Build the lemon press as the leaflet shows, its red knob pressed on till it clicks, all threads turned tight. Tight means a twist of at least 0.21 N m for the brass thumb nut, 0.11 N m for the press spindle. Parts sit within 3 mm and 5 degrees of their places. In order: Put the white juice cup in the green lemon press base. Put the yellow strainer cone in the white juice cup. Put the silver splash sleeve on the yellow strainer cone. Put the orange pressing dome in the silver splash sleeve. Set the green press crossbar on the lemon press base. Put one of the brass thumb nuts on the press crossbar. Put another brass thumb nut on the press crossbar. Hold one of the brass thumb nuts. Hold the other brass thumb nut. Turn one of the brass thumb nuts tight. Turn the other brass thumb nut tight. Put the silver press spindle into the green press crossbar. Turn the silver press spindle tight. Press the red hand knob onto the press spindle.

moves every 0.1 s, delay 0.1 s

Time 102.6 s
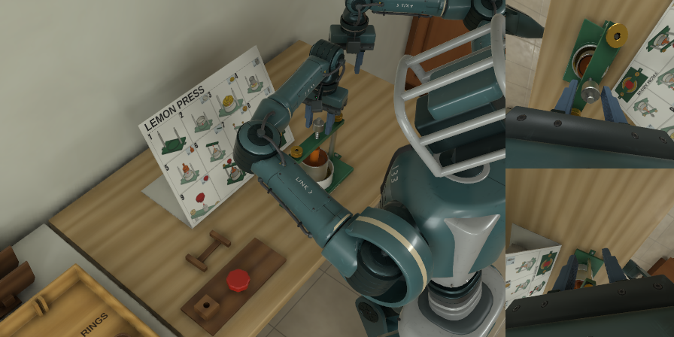C547 R562739559500600500600500500042e637687550 L542745511500600500408500538041e503698446

L500500500500446500500
L499500500499445500500
L499499500499445500500
L500500500500446500500
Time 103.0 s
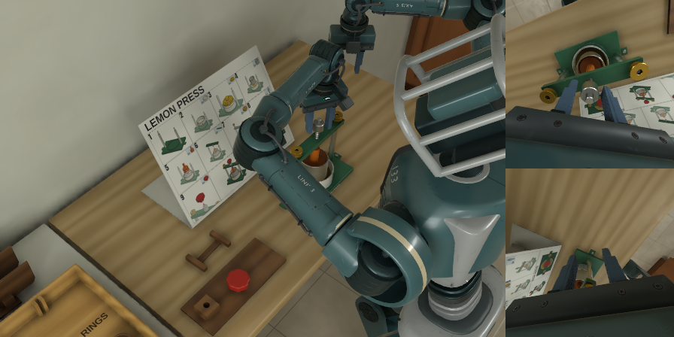C547 R562739559500600500600500500042e637687550 L541745511500600500409500458041e503695446

L500500500500448500500e503488498
L500499500500460500500
L500499501500475500473
L500500500500487499500
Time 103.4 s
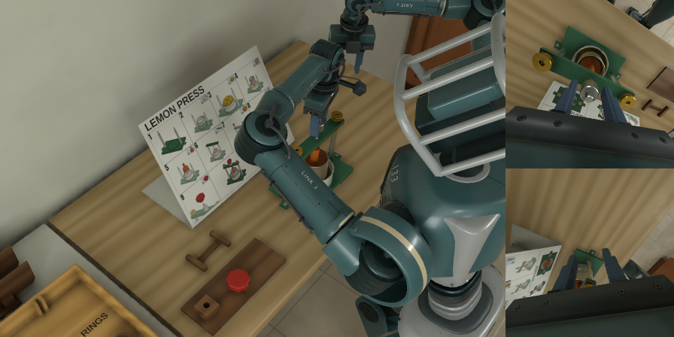C547 R562738559500600500600500500042e637686550 L541745511500600500456500410041e504691445

L500500500500498500500
L500501500500520500500
L500501500500541500500
L500501500500550500500
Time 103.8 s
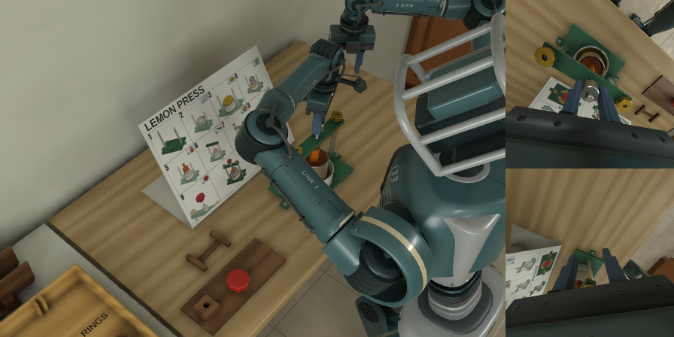C547 R562739559500600500600500500042e637687550 L541745511500600500466500406027e504691445

L500501500501551500500
L500501500501551500500
L500501499501551500500
L500501500501551500500
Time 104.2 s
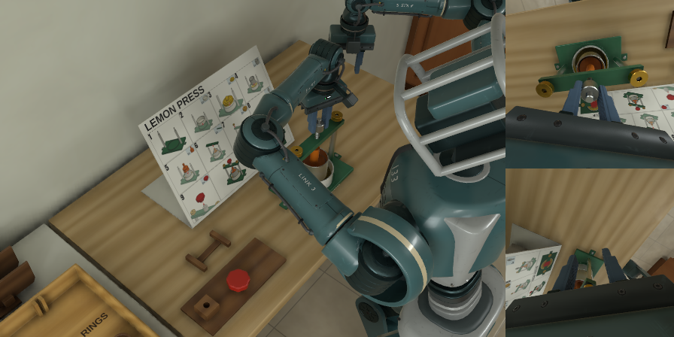C547 R562739559500600500600500500042e637687550 L541745511500600500412500453027e503695446

L500501499501551500500
L500501500501551500500
L500501499501551500500
L500501499501551500500
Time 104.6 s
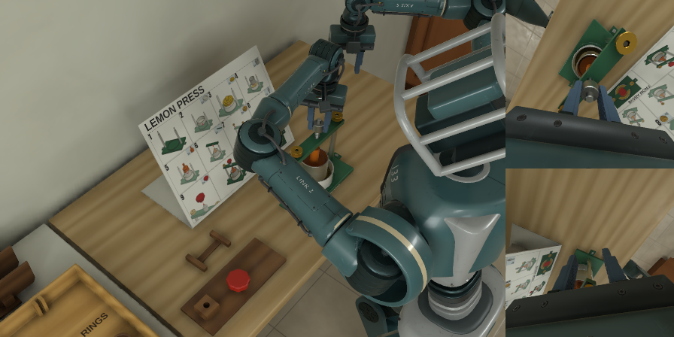C547 R562739559500600500600500500042e637687550 L541745511500600500404500527027e503698447

L500501499501551500500
L500501499501551500500
L500501499501551500500
L500501499500551500500
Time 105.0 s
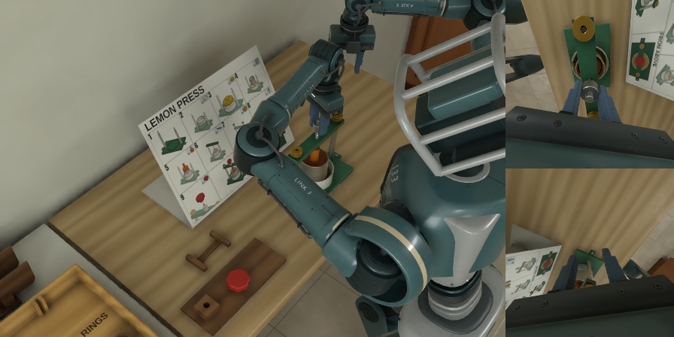C547 R562739559500600500600500500042e637687550 L541745511500600500458500591027e502701447

L500501499500552500500
L500501499501552500500
L500501499501551500500
L500501499501551500500
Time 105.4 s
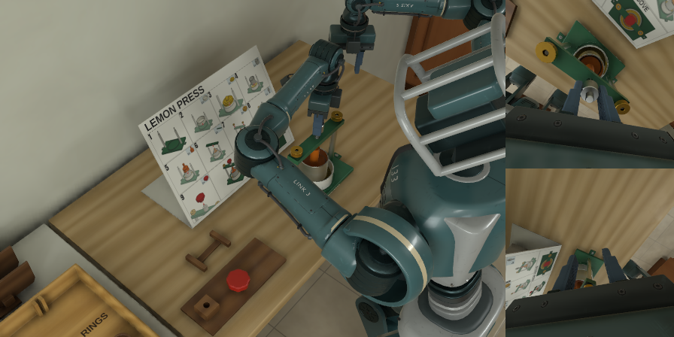C547 R562739559500600500600500500042e637687550 L541746511500600499534501594027e502703448

L501501499501551500500
L501501499501551500500
L501501499501551500500
L500501499501551500500
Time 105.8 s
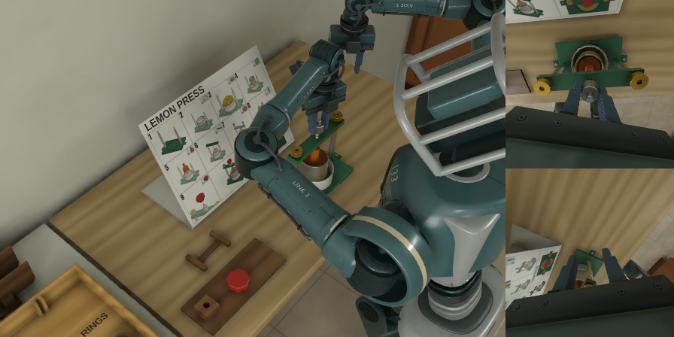C547 R562739559500600500600500500042e637687550 L541746511500600499590501545027e502705448

L500501499501549500500
L501501499501538500500
L501501499501525500500
L501501499500512500500
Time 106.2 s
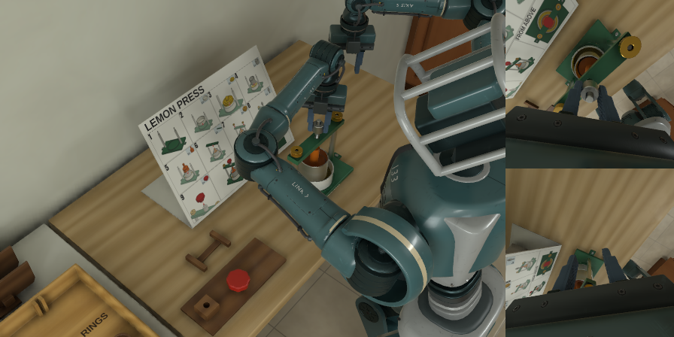C547 R562739559500600500600500500042e637687550 L541746511499600500598501478027e502706448

L501501499500504500500
hold
hold
L501501499500498500514
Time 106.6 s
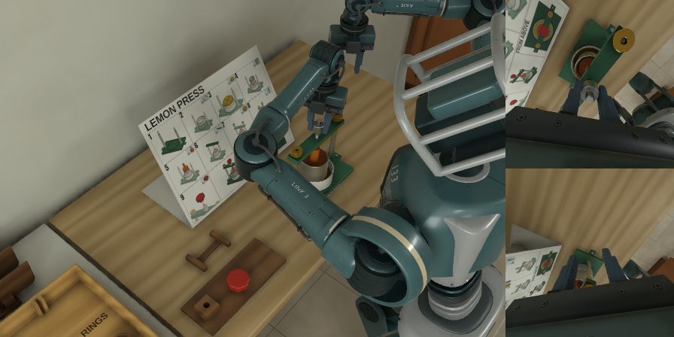C547 R562739559500600500600500500042e637687550 L541746511499600500594501467027e502706448

L501501499500494500500
L500500500500475500500
L499500500500456499500
L500500500500447499500
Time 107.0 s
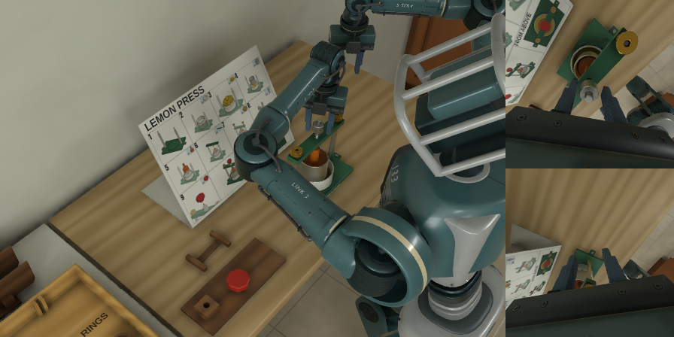C547 R562739559500600500600500500042e637687550 L542746511499600500597501475041e502706448

L500500500500445500500
L500500500500445500500
L500500500500446500500
L500500500499445500500
